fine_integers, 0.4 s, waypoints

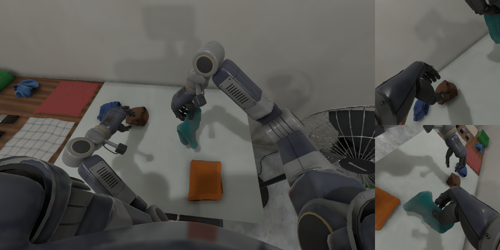R 417 30 1001, 0 -29 -96, 0 96 -29, 5, tips 16 40 123, 22 60 126, 3 59 126, -13 53 121, -28 55 109. L 422 280 938, 49 -7 -87, -86 13 -50, 36, tips 15 -21 124, 21 -72 126, 4 -72 125, -12 -73 122, -27 -75 110. Base. Head 5 57. Camera 103 6 1432, 54 5 -84, 9 -100 0
41665,3008,100121,45,31034,-4591,457,1645,3969,12263,2189,6002,12591,322,5850,12558,-1294,5282,12137,-2755,5494,10942,42167,28040,93815,-17924,20787,-5518,3590,1511,-2132,12446,2084,-7209,12553,374,-7234,12516,-1247,-7338,12197,-2740,-7484,10959,0,0,0,862,9938

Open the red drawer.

41251,2758,100167,13,31099,-4430,0,1754,6050,11362,1989,4402,11991,391,5068,12225,-1293,5254,12110,-2755,5394,10942,42165,28053,93807,-17927,20785,-5521,3570,1522,-2101,12450,2082,-7215,12551,371,-7228,12519,-1249,-7324,12196,-2733,-7469,10959,3,4,1,855,9938
